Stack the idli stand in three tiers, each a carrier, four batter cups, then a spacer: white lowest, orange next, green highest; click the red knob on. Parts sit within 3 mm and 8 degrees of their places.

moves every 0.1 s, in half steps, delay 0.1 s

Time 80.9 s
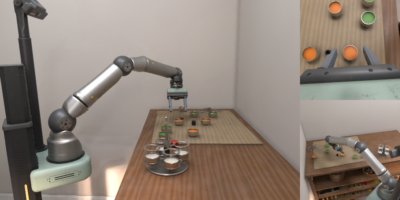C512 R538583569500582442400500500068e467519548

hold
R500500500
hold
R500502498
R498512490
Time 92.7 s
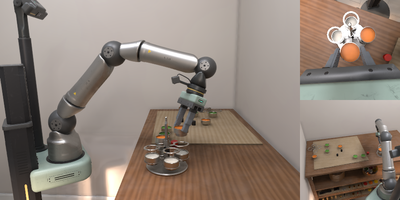C512 R526571454460590486468500595052e466504493

hold
R500514500
R500528500
R500536500
R500538500
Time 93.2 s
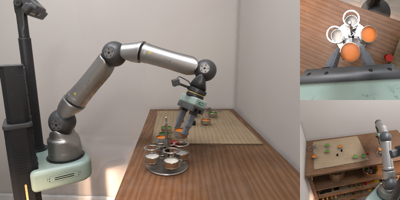C512 R526574454460590486468501595052e466504493

R500534500
R500524502502500500510
R500512502
hold
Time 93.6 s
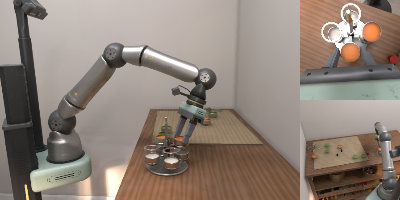C512 R526581454460590486468500595062e468505493

hold
hold
hold
R502488500
R508474504500502498500
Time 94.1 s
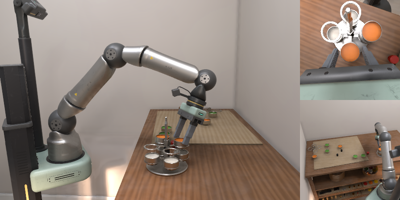C512 R526582454460591487468500595062e468505493

R511464520500506494500
R515460541502512490500
R516470565505522482500
R517482585505528474506
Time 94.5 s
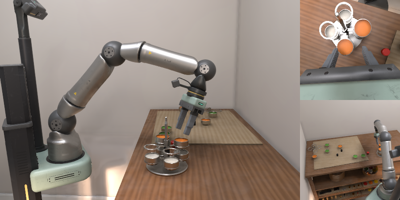C512 R529574461465593490475500597062e466504494

R514490597505532474500
R514496601503536476500
R514498603501536480500
R514498605501536486500
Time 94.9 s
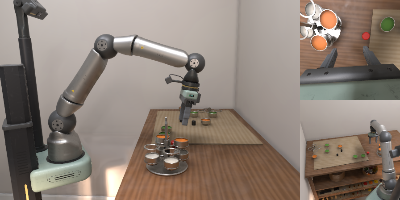C512 R532572485484599500504501600068e455495503

R514500603500536490500
R514502603500536494500
R512502605500538500500
R514508607502538504500
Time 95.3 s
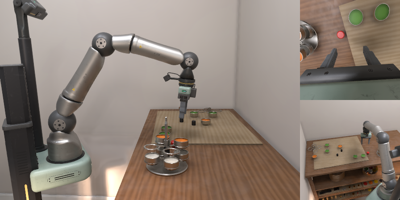C512 R535572506489599503529500596068e453494509

R512508607504536506500
R512508603506536510500
R514508603508536512500
R512508603510536512500
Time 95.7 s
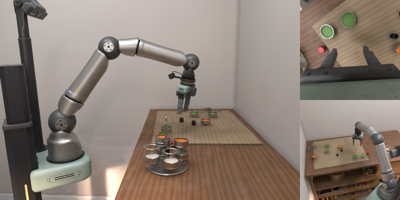C512 R538574529484598510555501584068e458498517

R510508604512536510500
R512510605512536510500
R512510605512536510500
R512510605514536509500
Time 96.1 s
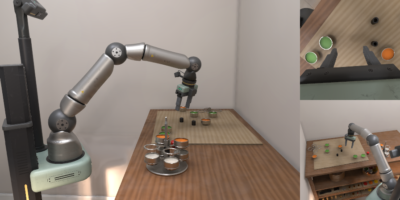C512 R541576553480595522576501565068e464504524

R512508603514536509500
R514508603514536509500
R514508605516538507500
R514508605516538505500
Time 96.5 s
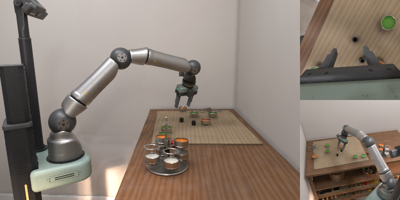C512 R544578576482591537591501542068e468509531

R514508605516536503500
R514510605516536503500
R514508603516536503500
R516508603516536501500
